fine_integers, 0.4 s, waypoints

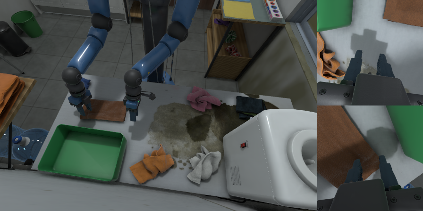R 546 -277 815, 31 -1 -95, 90 -32 29, 36. L 546 -7 839, 38 -1 -92, -92 0 -38, 32. Base. Camera 823 145 1540, -45 -5 -89, -14 99 2
54563,-27711,81456,23770,17100,3611,3553,54622,-724,83860,-20073,20089,-4065,3204,0,0,0

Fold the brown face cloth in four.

53089,-21895,81695,27563,11950,2661,3553,54816,11046,87341,-19834,19884,-4356,3204,2,0,0
